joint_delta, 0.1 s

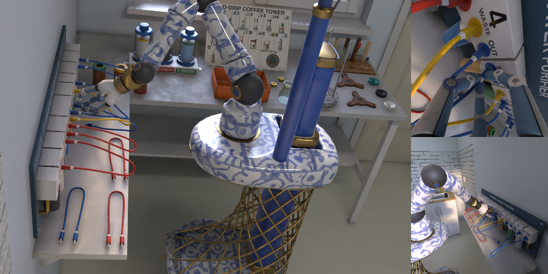R joints 57 45 67 128 -129 44 158, 599 -39 188, 75 -12 -65, 33 -79 51, 10, tips 0 -8 146, 18 11 146, -8 6 147. Torso joints 563. Base. Camera 508 1518 1253, -17 -79 -59, -98 11 14

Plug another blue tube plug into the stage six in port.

R495502495492505497494490t500516491i480488490m520488486 B500500500
